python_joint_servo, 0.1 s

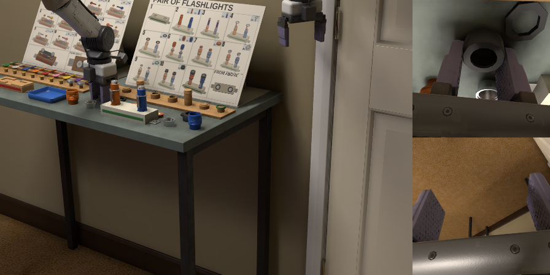R joints -48 3 0 132 0 -84 0, 103 -250 207, 0 -3 -100, 4 -100 3, 94. L joints 26 29 -75 62 44 -51 -21, 391 248 18, 0 0 -100, -89 -46 0, 38. Torso joints 760. Base. Camera -1505 541 609, 89 -29 -36, -31 -95 -1
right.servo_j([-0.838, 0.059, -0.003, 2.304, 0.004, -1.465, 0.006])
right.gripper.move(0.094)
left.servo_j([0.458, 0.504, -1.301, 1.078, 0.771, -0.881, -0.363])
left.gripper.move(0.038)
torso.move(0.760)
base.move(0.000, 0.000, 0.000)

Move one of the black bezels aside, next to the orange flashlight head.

left.servo_j([0.460, 0.534, -1.287, 1.137, 0.766, -0.916, -0.322])
left.gripper.move(0.000)
